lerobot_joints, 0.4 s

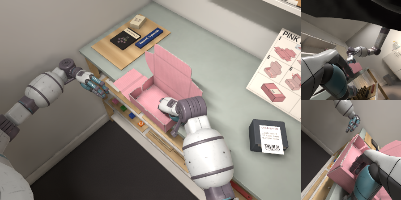R joints 91 23 -60 95 69 -69 -35, 752 94 827, 25 -2 -97, 0 100 -2, 80, tips 21 8 153, 30 108 155, 5 109 155. L joints 42 49 -1 71 142 -93 -93, 623 455 782, 17 -82 -55, -10 54 -84, 26, tips 22 -35 154, 30 -81 155, 6 -81 154. Torso joints 354. Base. Camera 339 -284 1780, 35 45 -82, 72 -69 -7
{"right_j1.pos": 91.3, "right_j2.pos": 23.3, "right_j3.pos": -60.4, "right_j4.pos": 95.5, "right_j5.pos": 69.2, "right_j6.pos": -69.3, "right_j7.pos": -35.0, "right_grip.pos": 67, "right_thumb_x.pos": 20.8, "right_thumb_y.pos": 7.7, "right_thumb_z.pos": 152.9, "right_index_x.pos": 29.6, "right_index_y.pos": 108.1, "right_index_z.pos": 154.8, "right_middle_x.pos": 5.4, "right_middle_y.pos": 108.6, "right_middle_z.pos": 154.6, "left_j1.pos": 42.4, "left_j2.pos": 49.0, "left_j3.pos": -0.6, "left_j4.pos": 71.1, "left_j5.pos": 142.1, "left_j6.pos": -92.5, "left_j7.pos": -93.4, "left_grip.pos": 21, "left_thumb_x.pos": 21.5, "left_thumb_y.pos": -34.9, "left_thumb_z.pos": 153.6, "left_index_x.pos": 30.0, "left_index_y.pos": -80.5, "left_index_z.pos": 155.0, "left_middle_x.pos": 5.6, "left_middle_y.pos": -81.2, "left_middle_z.pos": 154.1, "t1.pos": 353.7, "forward.pos": 0.0, "left.pos": 0.0, "turn_left.pos": 0.0}

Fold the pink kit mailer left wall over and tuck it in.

{"right_j1.pos": 91.5, "right_j2.pos": 22.9, "right_j3.pos": -61.6, "right_j4.pos": 94.6, "right_j5.pos": 68.1, "right_j6.pos": -70.1, "right_j7.pos": -35.0, "right_grip.pos": 67, "right_thumb_x.pos": 20.9, "right_thumb_y.pos": 7.8, "right_thumb_z.pos": 152.9, "right_index_x.pos": 31.6, "right_index_y.pos": 106.2, "right_index_z.pos": 155.4, "right_middle_x.pos": 5.4, "right_middle_y.pos": 108.4, "right_middle_z.pos": 154.6, "left_j1.pos": 51.2, "left_j2.pos": 45.3, "left_j3.pos": -6.4, "left_j4.pos": 58.6, "left_j5.pos": 138.1, "left_j6.pos": -97.1, "left_j7.pos": -98.1, "left_grip.pos": 22, "left_thumb_x.pos": 21.4, "left_thumb_y.pos": -35.0, "left_thumb_z.pos": 153.6, "left_index_x.pos": 30.0, "left_index_y.pos": -80.6, "left_index_z.pos": 155.0, "left_middle_x.pos": 5.6, "left_middle_y.pos": -81.2, "left_middle_z.pos": 154.1, "t1.pos": 353.1, "forward.pos": 0.1, "left.pos": 0.0, "turn_left.pos": 0.0}
